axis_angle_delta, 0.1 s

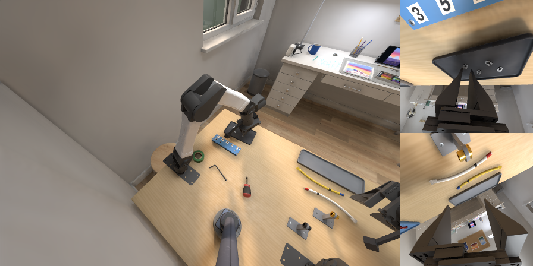R 319 -328 123, 61 19 -77, 6 95 29, 75. L 431 160 26, 39 -20 -90, 45 89 0, 17. Camera -101 48 639, 48 39 -78, 63 -78 0

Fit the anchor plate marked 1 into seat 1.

left position: 0.0 -0.2 -0.3; rotation: 0.16 0.73 -0.67 0.1
